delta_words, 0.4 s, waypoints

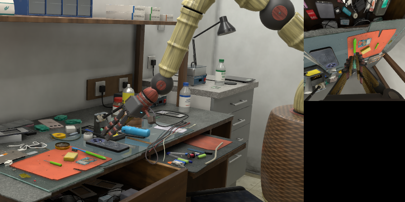R -137 444 1514, -67 74 8, -46 -33 -83, 9. Camera 599, 1 20 98, 100 -5 0

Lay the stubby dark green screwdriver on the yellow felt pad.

R left 88 up 7 near 40 tipnear 15 cw 18 tipright 17 close 2
